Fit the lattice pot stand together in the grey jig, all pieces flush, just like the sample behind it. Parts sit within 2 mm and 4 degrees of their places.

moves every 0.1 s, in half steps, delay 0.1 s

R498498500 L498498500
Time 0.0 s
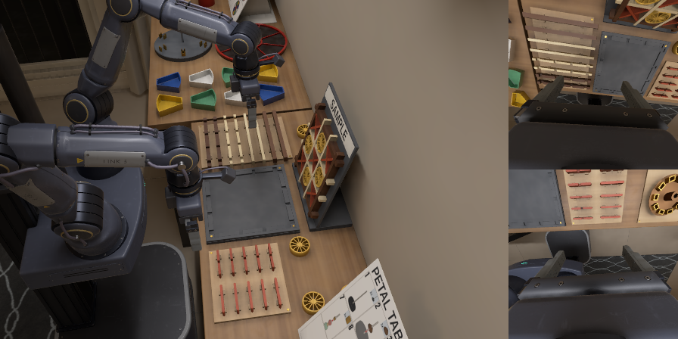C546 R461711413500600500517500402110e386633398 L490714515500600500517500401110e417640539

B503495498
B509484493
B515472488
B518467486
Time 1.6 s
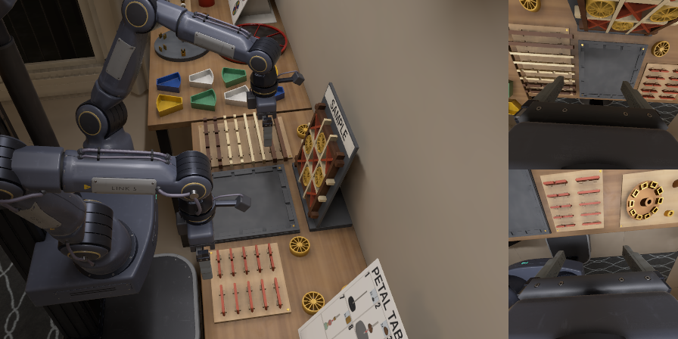C546 R468711396500600500513500401110e393633385 L501716498499600500508500400110e430640525

L461532535500536500500
L459532538500536500460
L459534538500536500460
L461532535500536500460
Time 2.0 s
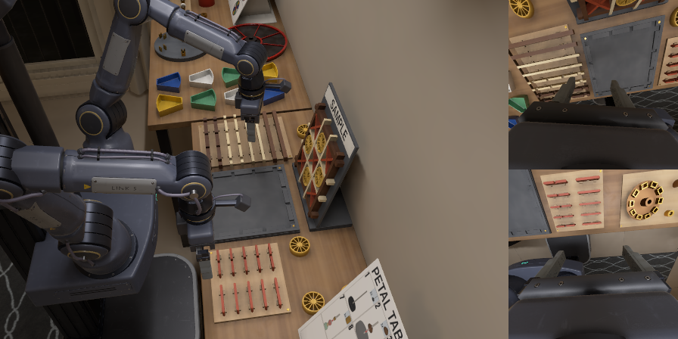C546 R468710396500600500513500401110e393633385 L492723505499600500482500402060e424638531

L459534536500538500473
L459532536500536500500
L459532536500536500500
L459534538500536500500
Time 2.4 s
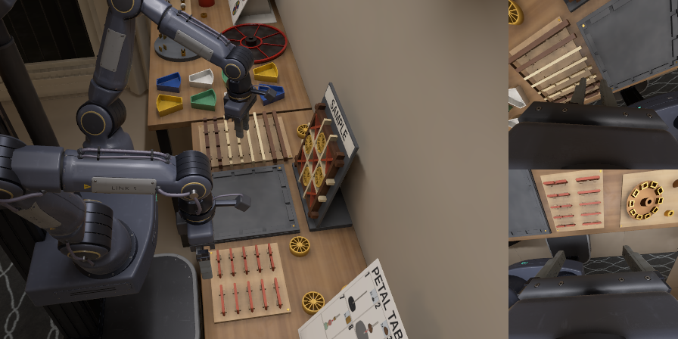C546 R468710396500600500513500401110e393633385 L484730513500600500455500410026e419637536

L459534536500536500500
L459532536500536500500
L461532535500536500500
L461532535500536500500
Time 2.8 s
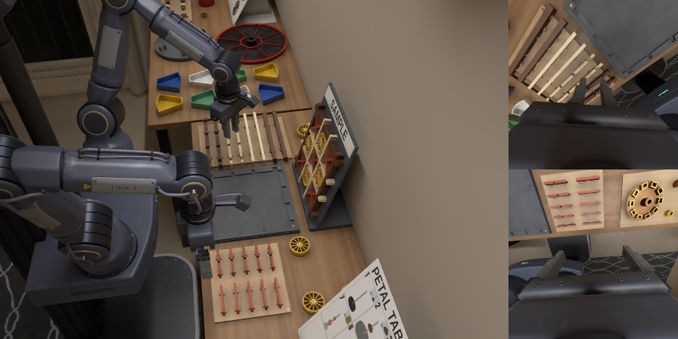C546 R468710396500600500513500401110e393633385 L476738520500600500433500426026e413637541

L461534535500536500500
L461532535500536500500
L459534536500538500500
L459532536500538500500
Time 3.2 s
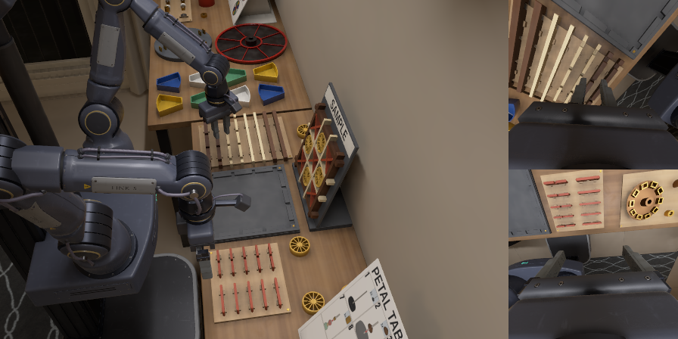C546 R468710396500600500513500401110e393633385 L467745528500600499415499447026e410637544

L459532536500536500500
L459534536502536498500
L461532533502534498500
L466528529500530500500
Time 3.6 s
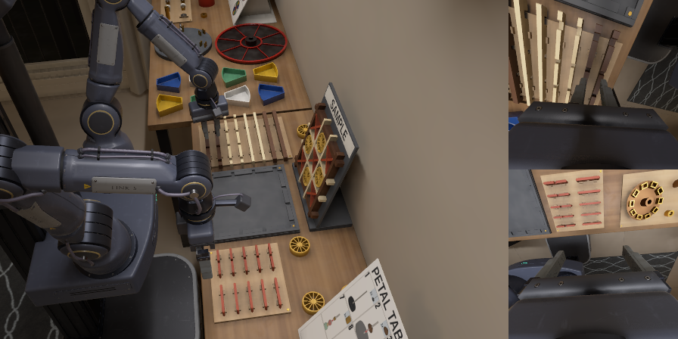C546 R468710396500600500513500401110e393633385 L459753536500600500404500472026e407637547

L474520522500524500500
L485510513500514500500
hold
hold
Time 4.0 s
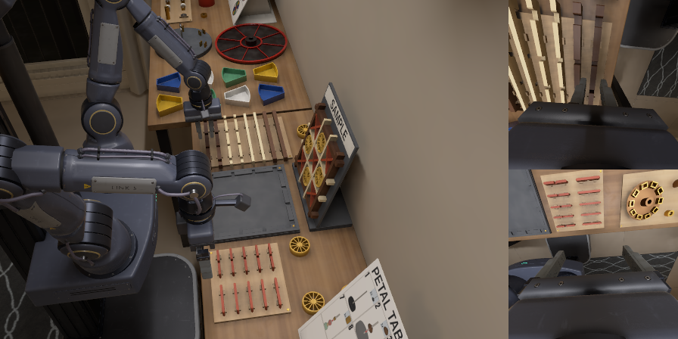C546 R468710396500600500513500401110e393633385 L454757540500600499401500487026e405637549

hold
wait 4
L498512498
L498524498
L498528500
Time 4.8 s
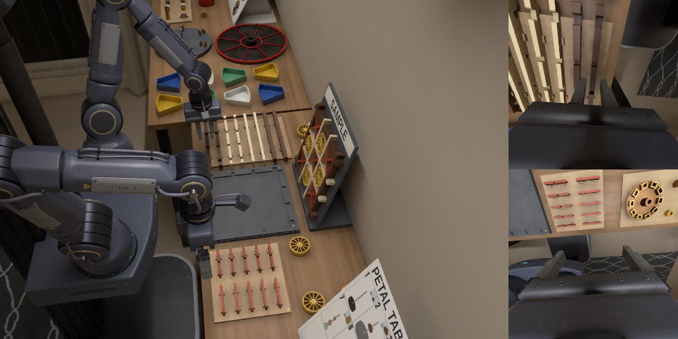C546 R468710396500600500513500401110e393633385 L454759540500600500401500486026e406638549

L498524500
L498518500
L498510500
L498504500
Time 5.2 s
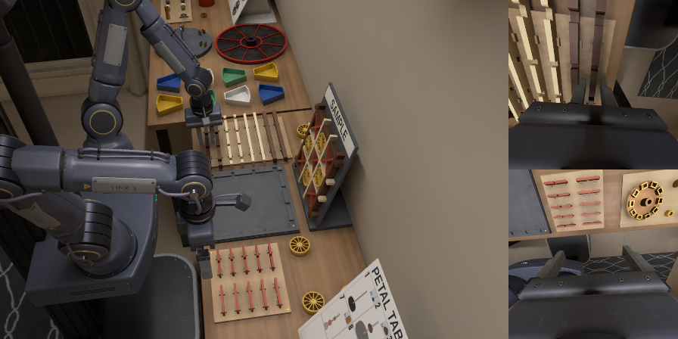C546 R468710396500600500513500401110e393633385 L454764540500600500401500486026e411640550

hold
hold
L498498500502502500474
hold
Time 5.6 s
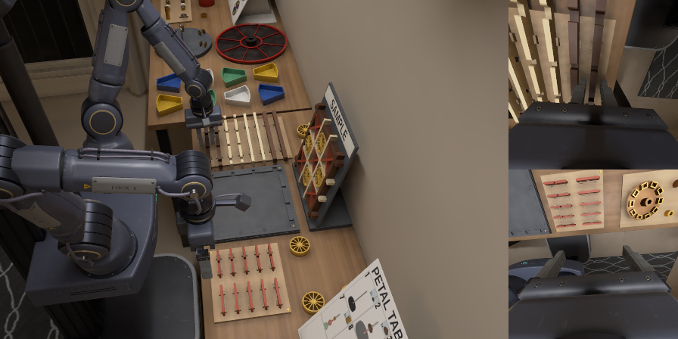C546 R468710396500600500513500401110e393633385 L454764540500600500401500487026e412640550

L498500498500500500500
hold
hold
L500498500
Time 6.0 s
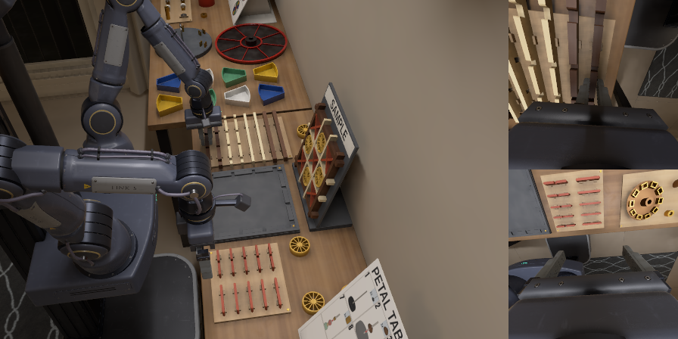C546 R468710396500600500513500401110e393633385 L454764540500600500401500487012e412640550

L498494500
L498478500
L497460494
L502454472500500498500
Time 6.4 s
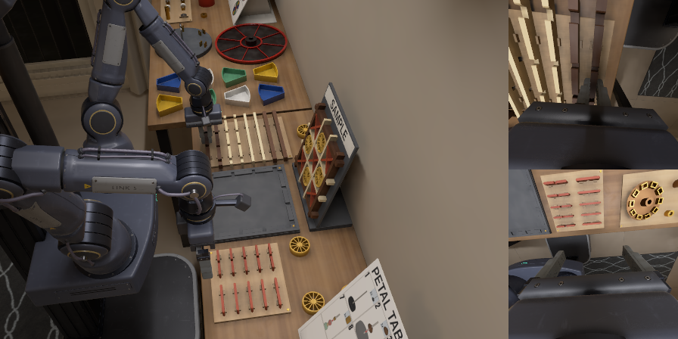C546 R468710396500600500513500401110e393633385 L454761539500600500401500487011e410639550

L506458447
L509474423500500498500
L510490407500500496500
L510500401500500496500
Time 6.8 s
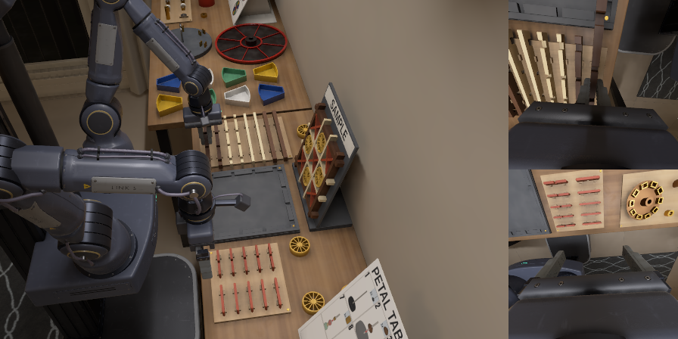C546 R468710396500600500513500401110e393633385 L456754526502600500401502487011e406636546

L510500403500500496500
L512500403500500496500
L512498401500500496500
L510498405500500496500
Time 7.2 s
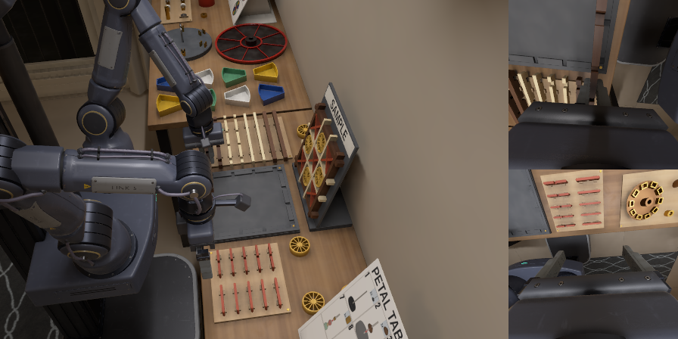C546 R468710396500600500513500401110e393633385 L459754505504600501401504487011e416637539

L510498401500500496500
L510500401500500496500
L510502405500500496500
L508512427498500496500
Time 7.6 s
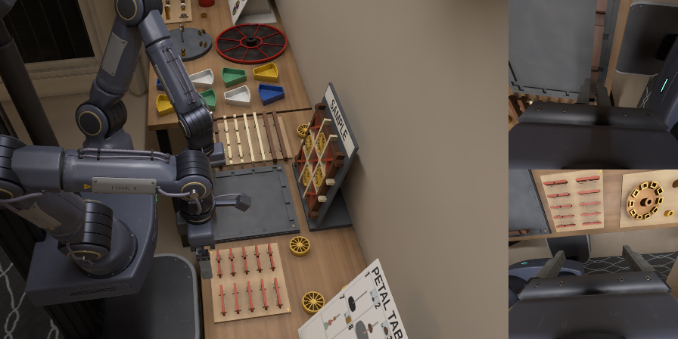C546 R468710396500600500513500401110e393633385 L462754484507600502401507487011e425638528

L506524451
L502528476
L499528492
L498516500
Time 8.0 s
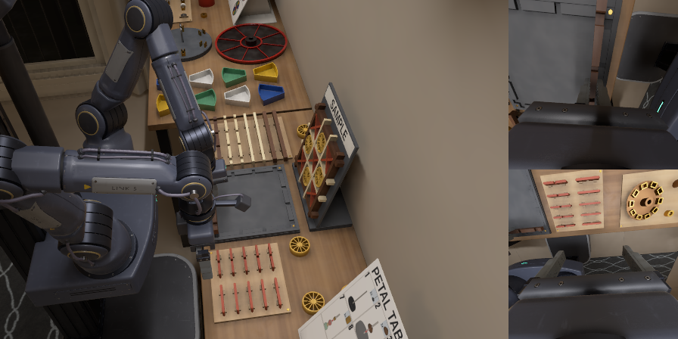C546 R468711396500600500513500401110e393633385 L463759474508600501401508487011e432641518

hold
L498498502
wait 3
L500504502
L500508504502500498500
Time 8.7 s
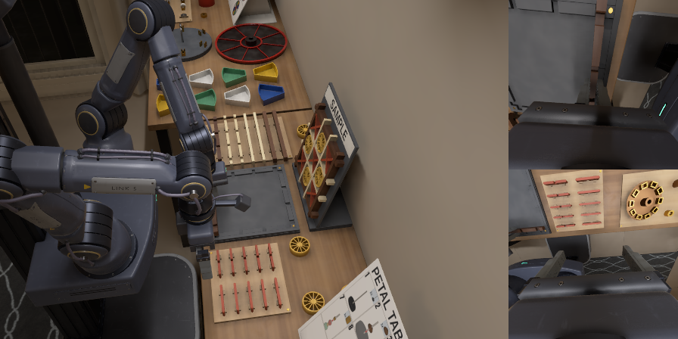C546 R468711396500600500513500401110e393633385 L463761474508600501401508487011e434642517

L498508502
L494504501
L494502501
L494502501500500502500
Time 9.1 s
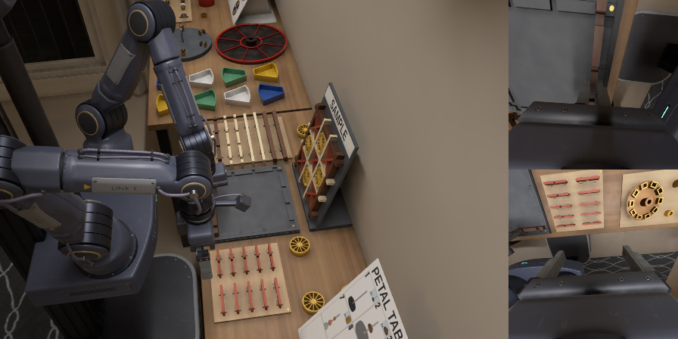C546 R468711396500600500513500401110e393633385 L463763475509600502401509487011e434642516

L496502500499500506500
L496504500499500510500
L498506500499500512500
L498506502499500512500
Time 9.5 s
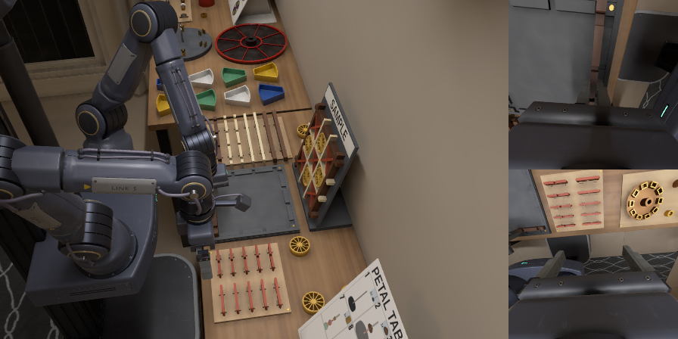C546 R468711396500600500513500401110e393633385 L463763475506600501401506487011e436643517

hold
L498502502498500502500
hold
hold
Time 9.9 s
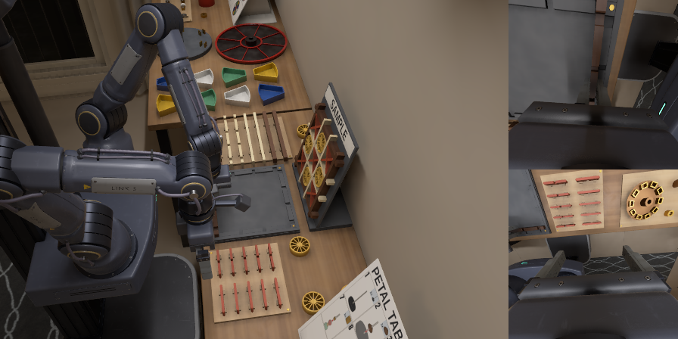C546 R468711396500600500513500401110e393633385 L463764475500600500401500487011e438645519

L498502502500500500515
hold
hold
hold
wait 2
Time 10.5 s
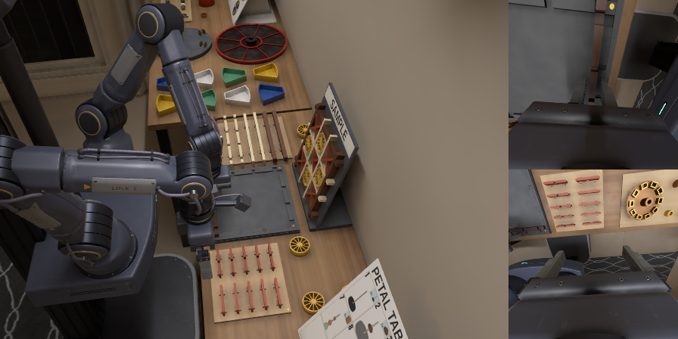C546 R468711396500600500513500401110e393633385 L463764475500600500401500487026e438645518

L500496500
L500478500
L499458506
L498450528
L499456554
